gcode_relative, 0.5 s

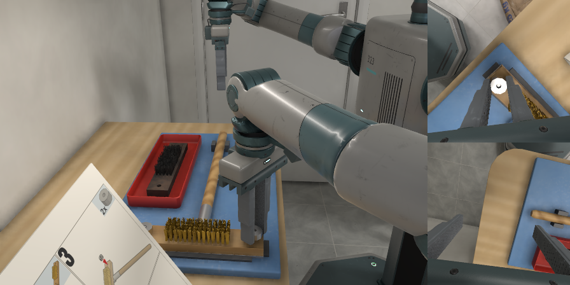R 444 -346 169, 0 0 -100, 20 98 0, 128. L 482 239 61, 0 0 -100, 77 64 0, 27. Camera 613 765 505, -11 -89 -44, -99 14 -4

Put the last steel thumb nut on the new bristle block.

T1 G91 G1 X-0.1 Y-0.1 Z0.0
T2 G91 G1 X-0.1 Y0.4 Z0.2 A0.0 B0.0 C0.0 S38.0
